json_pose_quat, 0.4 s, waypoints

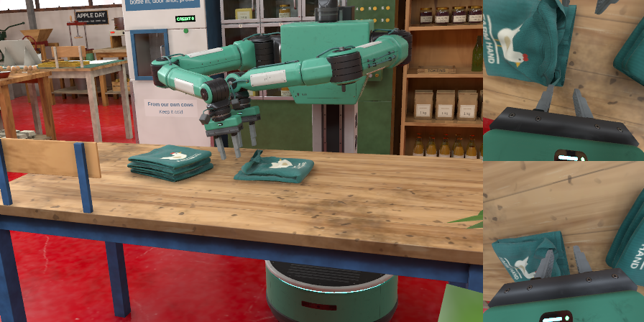R 573 -225 77, -2 18 -98, 0 -98 -18, 40. L 424 -219 77, 10 14 -99, -1 -99 -14, 40. Base. Camera 2070 340 532, -90 -32 -29, -32 95 -5
{"right": {"position": [0.573, -0.225, 0.077], "rotation": [0.089, -0.996, 0.001, 0.012], "gripper": 0.040}, "left": {"position": [0.424, -0.219, 0.077], "rotation": [0.071, -0.996, 0.010, -0.049], "gripper": 0.040}, "base": [0.000, 0.000, 0.000]}

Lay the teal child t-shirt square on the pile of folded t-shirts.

{"right": {"position": [0.573, -0.234, 0.100], "rotation": [0.024, -1.000, 0.002, 0.013]}, "left": {"position": [0.424, -0.229, 0.100], "rotation": [0.018, -0.999, 0.008, -0.050]}}
